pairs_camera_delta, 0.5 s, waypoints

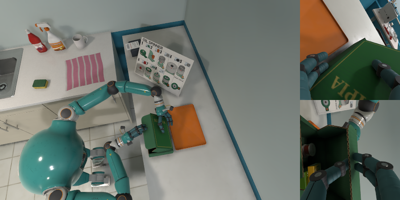R -34 172 1049, 88 -47 7, -16 -43 -89, 2, tips 0 -5 144, 12 13 147, -12 15 148. L 105 171 1099, 29 94 17, -51 31 -80, 86, tips 0 52 145, 12 -51 147, -12 -51 147. Base. Camera 1164, -4 -46 -89

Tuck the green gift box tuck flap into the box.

R: position x=+1 y=+9 z=+16 rotation rx=-3.4 ry=-13.2 rz=+11.6 grip=+43 thumb thumb_x=+0 thumb_y=-25 thumb_z=+1 index index_x=+0 index_y=+22 index_z=-1 middle middle_x=+0 middle_y=+19 middle_z=-2 | L: position x=-4 y=+3 z=+1 rotation rx=+0.8 ry=+1.7 rz=+0.4 grip=+5 thumb thumb_x=+0 thumb_y=+5 thumb_z=-1 index index_x=+0 index_y=+0 index_z=+0 middle middle_x=+0 middle_y=+2 middle_z=+0
